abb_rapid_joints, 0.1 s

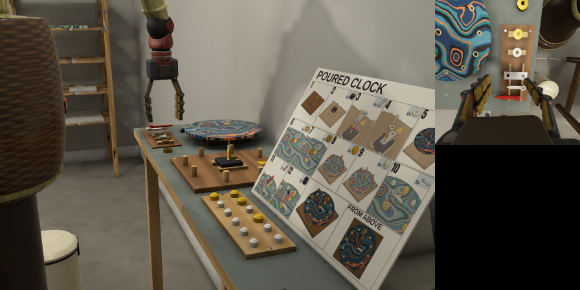R joints -39 50 29 78 -2 23 128, 503 384 67, 1 -1 -100, -100 -5 -1, 82. Torso joints 472. Base. Camera 200 -1029 369, 31 91 -27, 95 -32 -1
MoveAbsJ [-39.3,49.8,28.9,77.7,-1.9,23.3,128.0], vmax, fine, tool0;
g_MoveTo 82.1;
Set_torso [472.2];
Set_base [0.0,0.0,0.0];

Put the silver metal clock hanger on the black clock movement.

MoveAbsJ [-40.1,51.0,28.6,76.4,-1.1,23.5,128.0], vmax, fine, tool0;
Set_base [0.0,0.1,0.0];
